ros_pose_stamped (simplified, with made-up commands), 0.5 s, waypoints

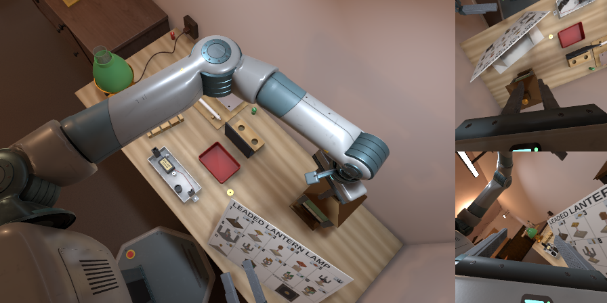R 365 -84 1094, 13 99 5, 51 -3 -86, 128. L 656 6 1173, 1 0 -100, 1 100 0, 39. Base. Camera 334 -28 1927, 19 29 -94, 89 -46 3
right_pose: {position: {x: 0.3653, y: -0.0841, z: 1.0936}, orientation: {x: -0.677, y: -0.138, z: -0.237, w: 0.683}}
right_gripper: {position: 0.1280}
left_pose: {position: {x: 0.6563, y: 0.0056, z: 1.1733}, orientation: {x: 0.007, y: 1.000, z: 0.000, w: 0.004}}
left_gripper: {position: 0.0390}
base: {forward: 0.0000, left: 0.0000, turn_left: 0.000}

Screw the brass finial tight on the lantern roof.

right_pose: {position: {x: 0.3657, y: -0.0845, z: 1.0934}, orientation: {x: -0.677, y: -0.138, z: -0.237, w: 0.682}}
left_pose: {position: {x: 0.6503, y: 0.0073, z: 1.1745}, orientation: {x: 0.007, y: 1.000, z: 0.001, w: -0.002}}
base: {forward: -0.0001, left: 0.0001, turn_left: 0.000}
